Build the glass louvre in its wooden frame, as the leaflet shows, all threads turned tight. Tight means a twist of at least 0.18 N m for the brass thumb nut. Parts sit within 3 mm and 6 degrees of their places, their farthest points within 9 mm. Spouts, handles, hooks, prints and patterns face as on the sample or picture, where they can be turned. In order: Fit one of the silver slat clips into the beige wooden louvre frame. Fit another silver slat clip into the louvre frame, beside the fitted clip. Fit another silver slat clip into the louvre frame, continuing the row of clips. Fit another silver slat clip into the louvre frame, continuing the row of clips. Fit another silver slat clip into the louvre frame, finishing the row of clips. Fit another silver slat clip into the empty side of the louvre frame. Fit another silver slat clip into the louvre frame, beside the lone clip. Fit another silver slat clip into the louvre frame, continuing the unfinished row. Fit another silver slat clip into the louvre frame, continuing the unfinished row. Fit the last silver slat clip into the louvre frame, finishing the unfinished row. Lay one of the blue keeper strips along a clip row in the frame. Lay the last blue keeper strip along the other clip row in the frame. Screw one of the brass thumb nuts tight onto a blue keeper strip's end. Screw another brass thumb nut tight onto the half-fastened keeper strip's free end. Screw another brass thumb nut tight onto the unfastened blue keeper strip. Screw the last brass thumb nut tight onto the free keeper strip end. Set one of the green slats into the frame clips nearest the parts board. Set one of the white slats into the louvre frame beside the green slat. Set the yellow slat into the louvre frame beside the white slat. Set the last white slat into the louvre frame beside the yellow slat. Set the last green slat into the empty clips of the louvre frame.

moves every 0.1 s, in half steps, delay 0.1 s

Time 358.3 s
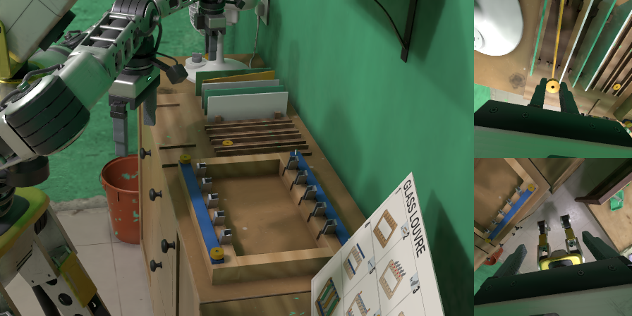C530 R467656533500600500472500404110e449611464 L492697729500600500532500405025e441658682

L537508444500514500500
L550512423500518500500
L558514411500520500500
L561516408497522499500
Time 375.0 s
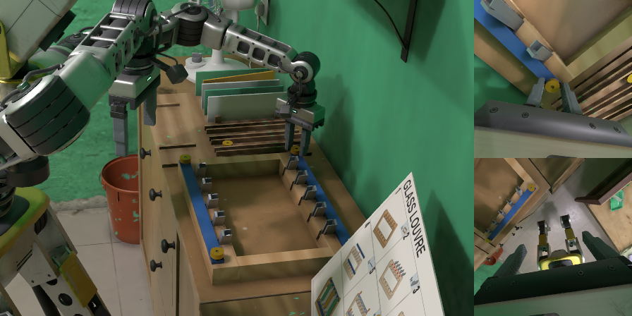C530 R468656533500600500472500404110e449611464 L549720644500600500418499557033e481649662

L502498499499380498500
L500500500499380498500
L500500500500380500500
L500500500500380500500
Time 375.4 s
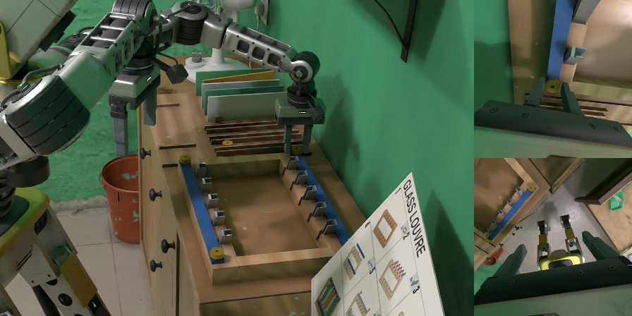C530 R468656533500600500472500404110e449611464 L549720644500600500404500474033e481649662

L500500500500380500500e503494498
L500500500500388500500
L502498499500430500500
L500500500500474500500
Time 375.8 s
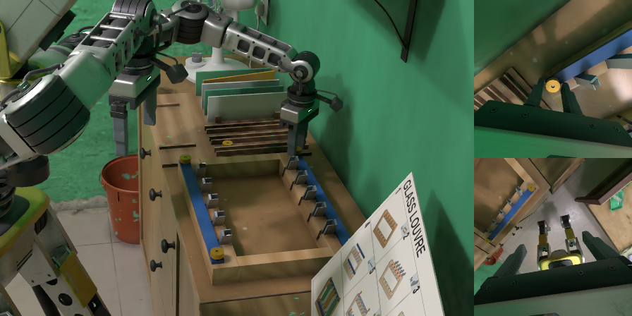C530 R468656533500600500472500404110e449610464 L549720644500600500453500412033e481648662

hold
hold
L500500500500548500467
L500500500500596500500
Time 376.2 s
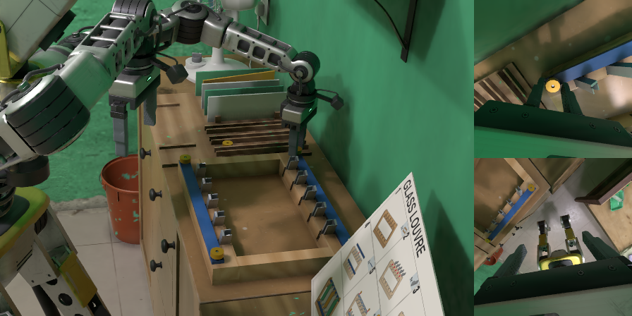C530 R468656533500600500472500404110e449611464 L549720644500600500454500411033e481648662

L500502500500618500500
L500502500500620500500e503500498
L500502500500620500500
L500502500500620500500
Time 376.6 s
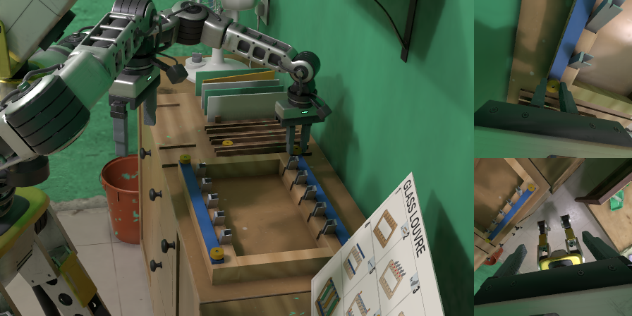C530 R468656533500600500472500404110e449610464 L549720644500600500403500475024e481649662

L500502500500620500500
L500502500500620500500
L500502500500620500500e502500499
L498502501500620500500
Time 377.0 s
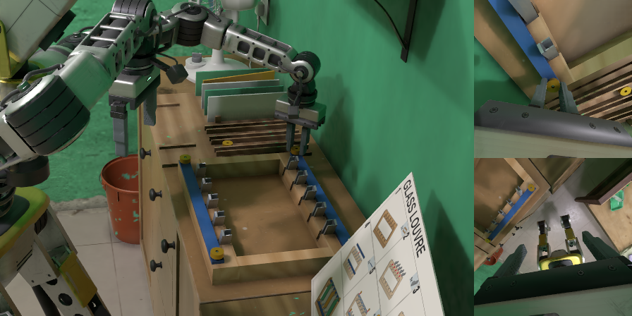C530 R468656533500600500472500404110e449611464 L549720644500600500419500559024e481649662

L500502500500620500500
L500502500500604500500
L500502500500524500500
L498502501500436500510e502496499
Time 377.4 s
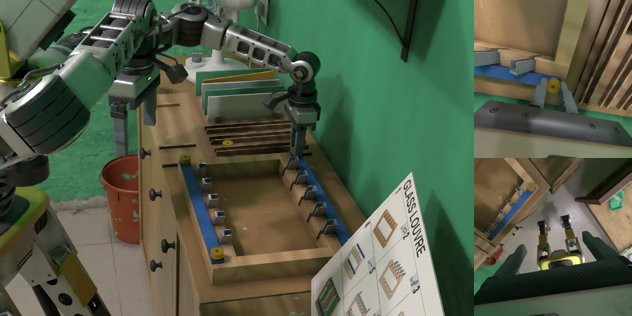C530 R468656533500600500472500404110e449610464 L549720644500600500481500598024e481650662

L498502501500390500509
L502500499500380500500
L502500499500380500500
L500500500500380500500e499492498
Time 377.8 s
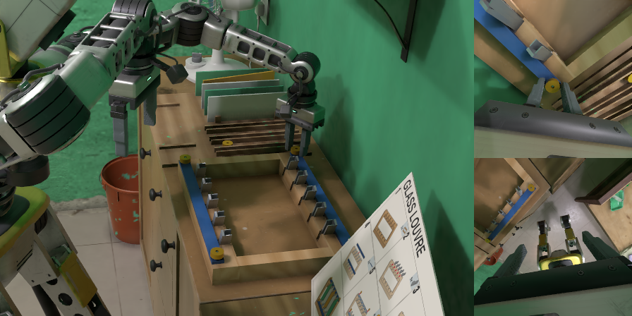C530 R468656533500600500472500404110e449610464 L549720644500600500418500557033e481649662

L500500500500380500500
L500498500500380500500
L500500500500380500500
L500500500502380499500
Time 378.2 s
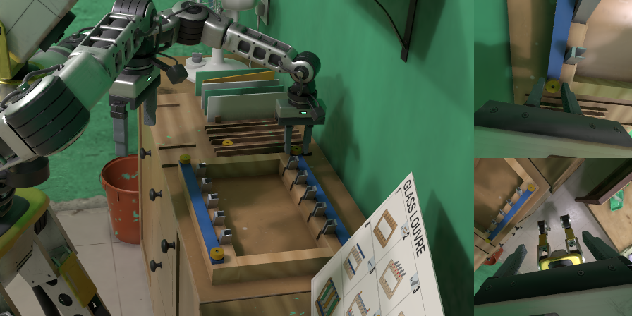C530 R468656533500600500472500404110e449611464 L549720644500600500404499474033e481648662

L500500500502380499500
L500500500500396500500
L500500500500476500500e503496498
L500500500500566500467
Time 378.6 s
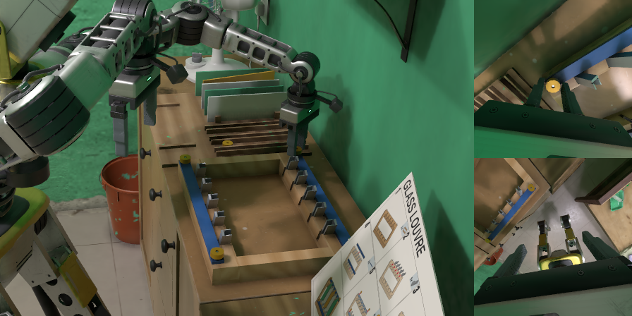C530 R468656533500600500472500404110e449611464 L549720644500600500448500415033e481649662

L500500500500612500500
L498502501500620500500
L500500500500620500500
L500500500500620500500e502498499
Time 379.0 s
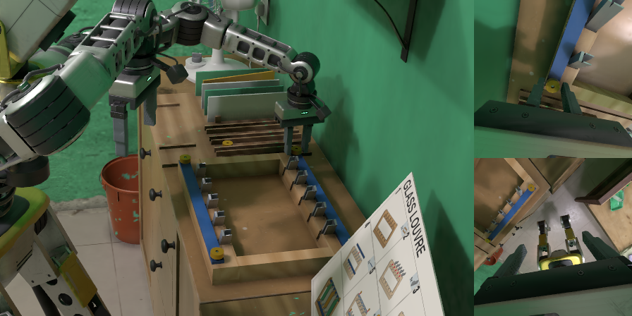C530 R468656533500600500472500404110e449611464 L549720644500600500403500476028e481649662

L500500500498618501500
L500500500498618501500
L500500500500620500500
L500500500500620500500
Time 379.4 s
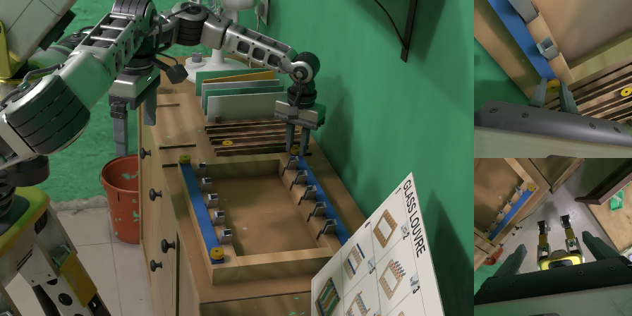C530 R468656533500600500472500404110e449610464 L549720644500600500419500559024e481649662

L500500500500620500500e503500498
L500500500500610500500
L500500500500556500500
L500500500500496500500
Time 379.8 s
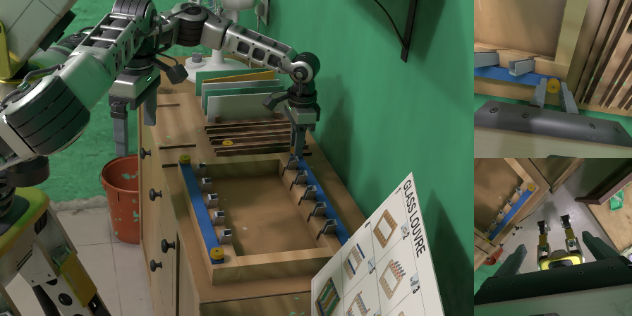C530 R468656533500600500472500404110e449611464 L549720644500600500485500599024e481650662

L500500500500466500500
L500500500500460500500
L500500500500460500500
L500500500500454500510
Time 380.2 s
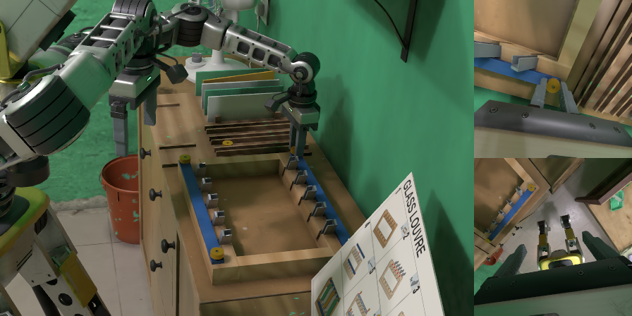C530 R468656533500600500472500404110e449611464 L549720644500600500464500593024e481650663

L500500500500428500509
L500500500500400500500e501490497
L500500500500384500500
L500498500500380500500
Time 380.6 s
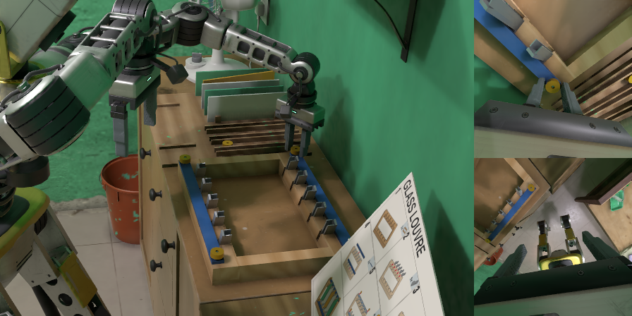C530 R468656533500600500472500404110e449611464 L549720644500600500418500557033e481649662

L498500501500380500500
L500500500500380500500
L500500500500380500500
L500500500500380500500
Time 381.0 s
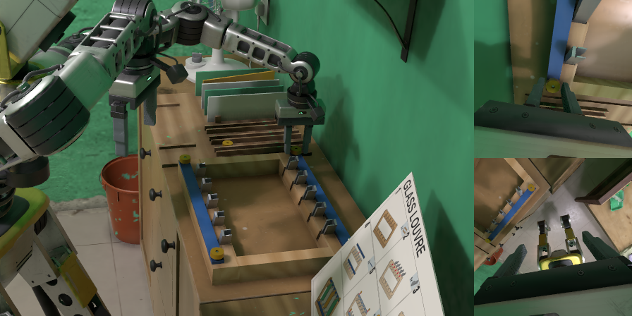C530 R468656533500600500472500404110e449611464 L549720644500600500404500474033e481649662

L500500500500380500500e503494498
L500500500500396500500
L502500499500478500500
L500502500500566500467
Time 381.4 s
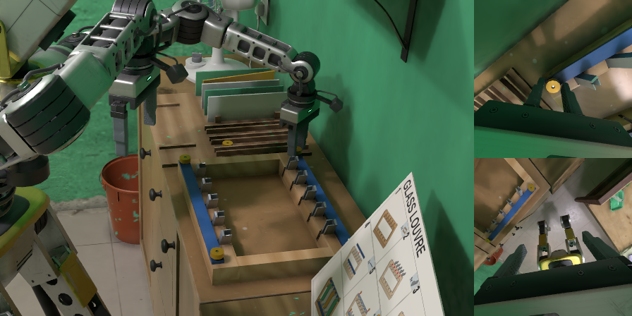C530 R468656533500600500472500404110e449610464 L549720644500600500448500415033e481648662

L500500500500610500500
L498500501500620500500
L500500500500620500500e502500499
L500500500500620500500
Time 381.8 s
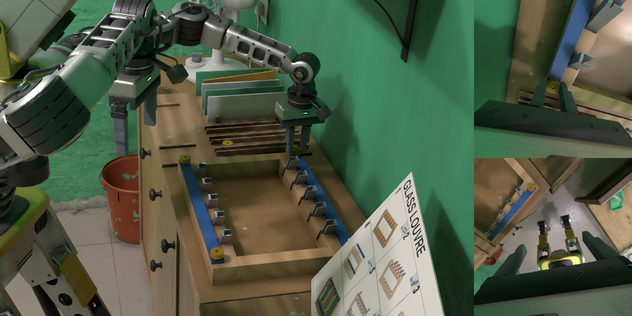C530 R468656533500600500472500404110e449610464 L549720644500600500403500476025e481649662

L500500500500620500500
L501500502500620500500
L501500502500620500500e502500499
L501500502500620500500
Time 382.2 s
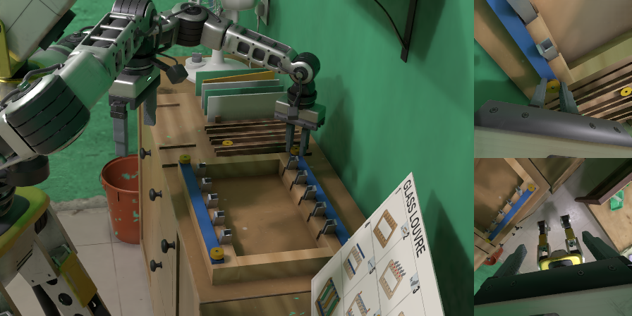C530 R468656533500600500472500404110e449610464 L549720644500600500419500559025e481650662

L501500502500620500500
L501500502500612500500
L500500500500570500500
L500500500500526500500
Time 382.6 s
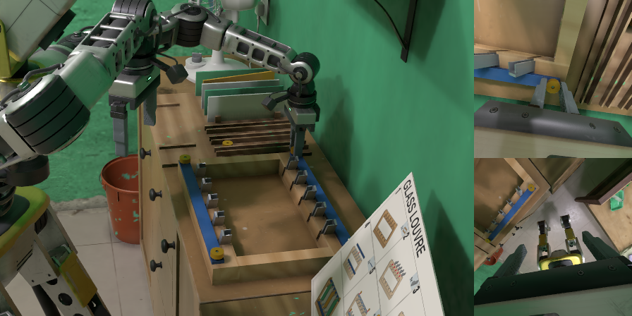C530 R468656533500600500472500404110e449610464 L549720644500600500487500599025e481650663

hold
hold
L500500500500452500510e501492497
L500500500500404500508
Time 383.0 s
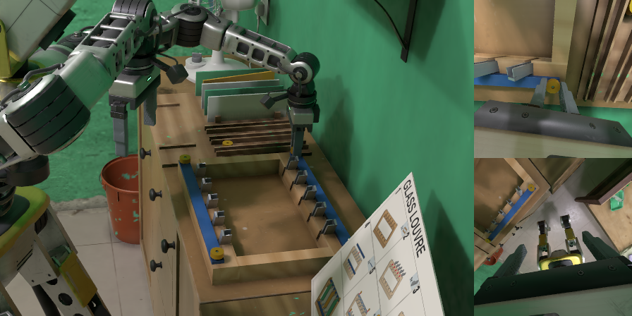C530 R468656533500600500472500404110e449610464 L549720644500600500489500599025e481650663

L502500499500382500500
L500500500500380500500
L500498500500380500500
L500498500500380500500e499492498
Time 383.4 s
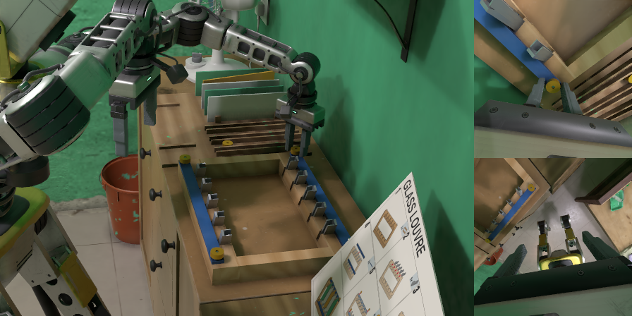C530 R468656533500600500472500404110e449611464 L549720644500600500418500557033e481649662

L500500500500380500500
L500500500500380500500
L500500500500380500500
L500500500500380500500
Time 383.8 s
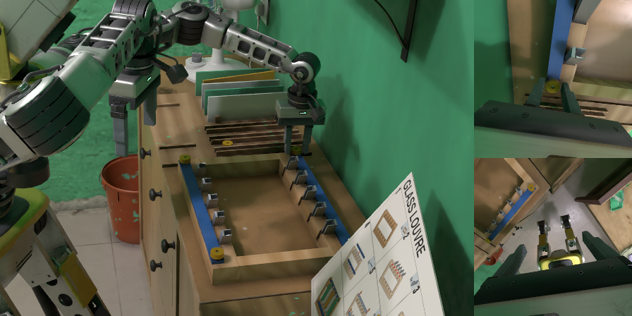C530 R468656533500600500472500404110e449611464 L549720644500600500404500474033e481649662

L500500500500380500500
L500500500502396499500
L500500500502478499500e500496500
L500500500500566500467
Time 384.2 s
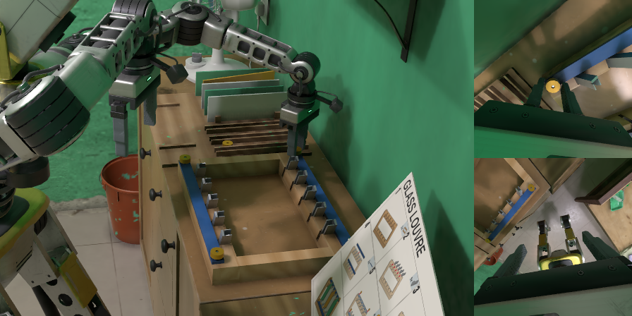C530 R468656533500600500472500404110e449611464 L549720644500600500448500415033e481649662

L500500500498610501500
L500502500500618500500
L500502500500620500500e500500500
L500502500498620501500
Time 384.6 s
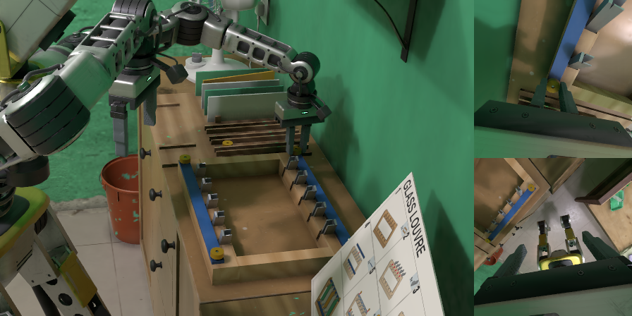C530 R468656533500600500472500404110e449610464 L549720644500600500403500475024e481649662

L500502500498620501500
L500502500498620501500
L500502500498620501500e499496498
L500502500498620501500
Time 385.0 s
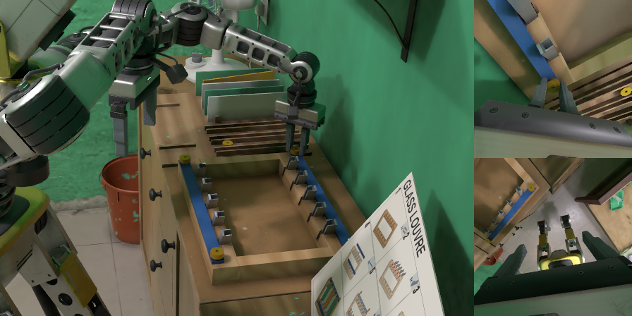C530 R467656533500600500472500404110e449610464 L549720644500600500419500559024e481649663

L500502500500620500500
L500502500500604500500
L500502500500524500500
L500502500500436500510
